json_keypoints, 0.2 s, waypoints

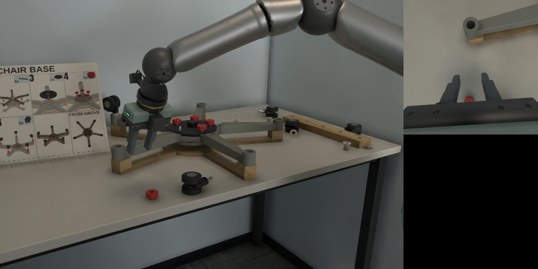R 713 311 109, 38 -6 -92, -23 -97 -3, 40. Camera 75 974 427, 54 -79 -30, -82 -57 1
{"arm": {"points": [667.4, 318.9, 219.8, 719.9, 340.5, 109.9, 706.0, 282.1, 108.2]}}

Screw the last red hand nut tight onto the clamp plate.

{"arm": {"points": [634.4, 345.1, 221.2, 673.9, 370.8, 105.1, 648.9, 302.7, 104.2]}}
